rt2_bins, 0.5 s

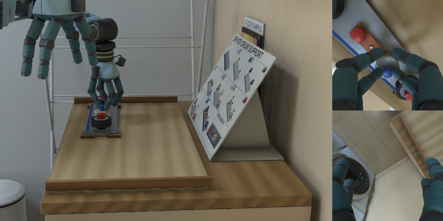R 570 -20 305, 0 0 -100, 0 100 0, 112, tips 19 -66 131, 19 66 131, -19 66 131, -19 -66 131. L 289 481 69, 0 5 -100, 100 -9 0, 12, tips 19 14 131, 19 -14 131, -19 -15 131, -19 15 131. Base. Camera 1146 -657 473, -47 83 -29, 87 50 1

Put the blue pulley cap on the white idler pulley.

0 128 128 128 128 128 128 0 128 128 128 128 128 128 128 128 128 128 128 128 128 128 128 128 128 128 193 128 134 128 128 122 128 128 121 129 128 135 128 128 128 128
